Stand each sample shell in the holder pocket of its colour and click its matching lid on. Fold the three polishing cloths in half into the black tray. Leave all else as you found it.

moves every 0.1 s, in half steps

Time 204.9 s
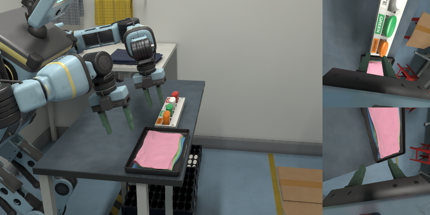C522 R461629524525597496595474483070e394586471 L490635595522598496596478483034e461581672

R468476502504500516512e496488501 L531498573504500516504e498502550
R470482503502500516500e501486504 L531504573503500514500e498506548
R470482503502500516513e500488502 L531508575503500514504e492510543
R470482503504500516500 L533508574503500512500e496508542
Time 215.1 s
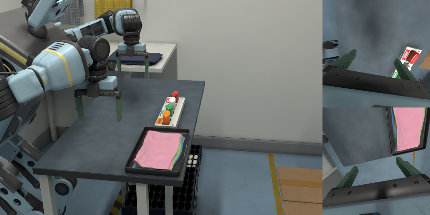C522 R446620525500600500598500483110e394582471 L463625660500600500598500482110e433583730

hold
hold
hold
hold
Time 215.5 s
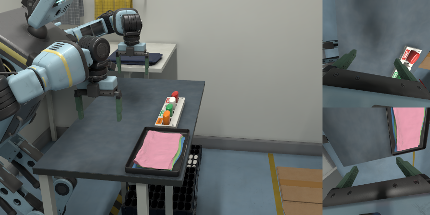C522 R446620525500600500598500483110e394582471 L463625659500600500598500482110e433582730

hold
hold
hold
hold
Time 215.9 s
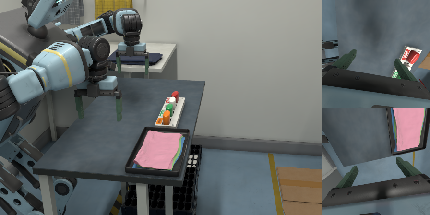C522 R446620525500600500598500483110e394582471 L463625659500600500598500482110e433582730

done
